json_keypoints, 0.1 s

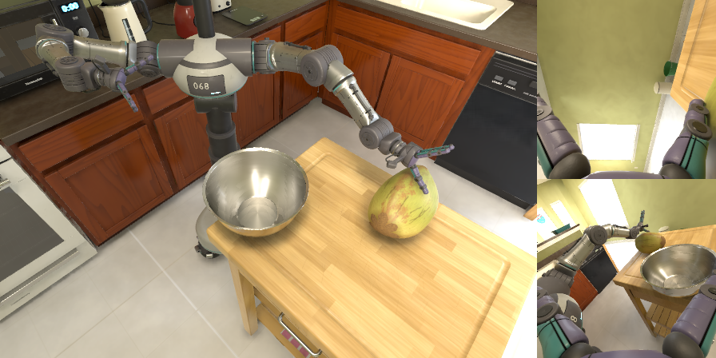R 308 -89 1239, 11 99 -7, 95 -13 -29, 83, tips 0 -73 78, 8 72 81, -8 72 81. L 498 552 1116, 79 61 -3, -3 -2 -100, 83, tips 0 62 89, 8 -73 80, -8 -73 80. Camera 937 178 1621, -65 0 -76, 2 100 -1
{"right": {"points": [294.0, -208.2, 1247.5, 258.7, -82.6, 1254.4, 356.4, -95.9, 1224.0], "thumb": [0.0, -73.1, 78.5], "index": [7.6, 72.3, 80.5], "middle": [-7.6, 72.3, 80.5]}, "left": {"points": [403.1, 479.0, 1119.5, 496.6, 551.5, 1064.1, 499.5, 553.1, 1167.3], "thumb": [0.0, 62.4, 88.7], "index": [7.6, -72.7, 80.1], "middle": [-7.6, -72.7, 80.1]}}

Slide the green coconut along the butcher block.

{"right": {"points": [294.5, -207.9, 1247.5, 259.3, -82.3, 1254.3, 357.0, -95.7, 1223.9], "thumb": [0.0, -72.7, 78.9], "index": [7.6, 72.8, 79.8], "middle": [-7.6, 72.8, 79.8]}, "left": {"points": [404.8, 478.9, 1130.2, 491.0, 544.8, 1057.4, 506.2, 556.1, 1158.9], "thumb": [0.0, 81.3, 65.9], "index": [7.6, -73.3, 79.4], "middle": [-7.6, -73.3, 79.4]}}
